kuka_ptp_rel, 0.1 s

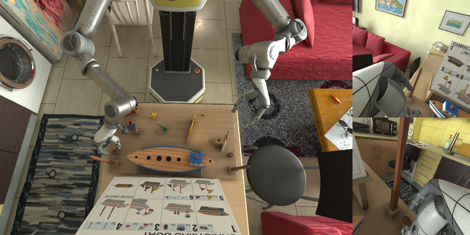R joints 55 41 -63 82 24 -82 125, 803 -282 935, 34 15 -93, 45 -89 3, 23, tips 14 23 134, 17 78 136, 7 47 80, -11 43 72. L joints 33 55 -30 124 24 -71 116, 693 249 1125, 49 -59 -64, -77 -64 0, 29, tips 14 -20 134, 16 -83 136, 6 -47 80, -11 -43 71. Torso joints 783. Base. Camera 931 9 1767, -33 0 -94, -2 100 0

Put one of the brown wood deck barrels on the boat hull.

R: PTP_REL {A1 -0.26, A2 -0.47, A3 -0.16, A4 -0.82, A5 -0.40, A6 0.60, A7 0.11}
L: GRIP(28.5)
